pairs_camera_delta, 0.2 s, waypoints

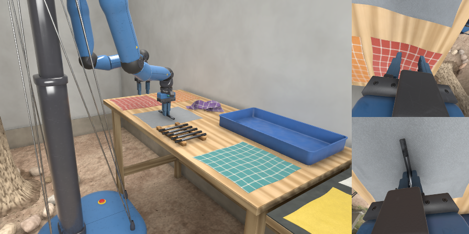R -55 -22 1473, -2 95 32, 84 -16 52, 11. L -201 -153 1602, -2 95 32, -84 16 -52, 45. Base. Camera 478, 1 -95 -32

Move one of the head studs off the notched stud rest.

R: position x=+0 y=+1 z=+1 rotation rx=+0.1 ry=+0.0 rz=+0.0 grip=-11 | L: position x=+0 y=+0 z=+0 | base forward=+0 left=+0 turn_left=+0.0
